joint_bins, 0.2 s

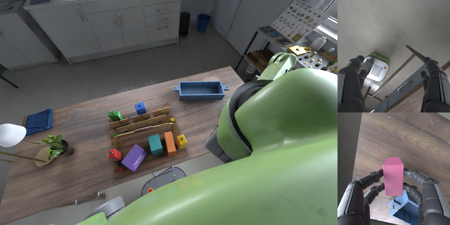R joints 72 29 42 30 136 126 -37, 257 -724 122, 1 2 -100, -19 98 1, 37, tips 18 -26 146, 18 26 146, -18 26 146, -18 -26 146. L joints 93 -22 82 49 127 139 -119, 63 595 125, 0 0 -100, 89 45 0, 126, tips 18 74 147, 18 -74 147, -18 -74 147, -18 74 147. Torso joints 799. Base. Head -30 60. Camera 89 -36 769, 43 -25 -87, -50 -87 0

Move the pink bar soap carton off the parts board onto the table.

130 134 114 128 135 114 136 44 128 128 128 128 128 128 128 128 128 128 128 128 128 128 128 128 128 128 128 255 128 128 128 128 128 128 128 128 128 128 128 128 128 128 128 128 128 128
